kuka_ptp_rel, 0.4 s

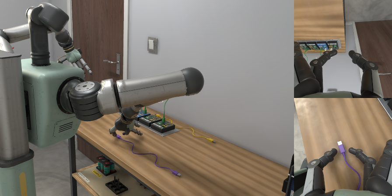R joints 107 43 -126 134 -25 -21 -167, 443 -26 810, 31 56 -77, 88 -48 1, 30, tips 0 -25 145, 23 103 129, 0 23 146, -23 103 129. L joints 147 68 -121 114 -79 16 26, 527 357 1041, 41 -15 -90, 34 94 0, 29, tips 0 24 145, 23 -103 129, 0 -23 147, -23 -103 129. Torso joints 602. Base. Camera -530 -946 1427, 75 59 -30, 62 -78 4

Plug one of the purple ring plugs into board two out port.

R: PTP_REL {A1 -1.99, A2 -0.32, A3 -0.48, A4 -0.89, A5 1.35, A6 -1.00, A7 -1.83}
R: GRIP(29.3)
L: GRIP(29.7)
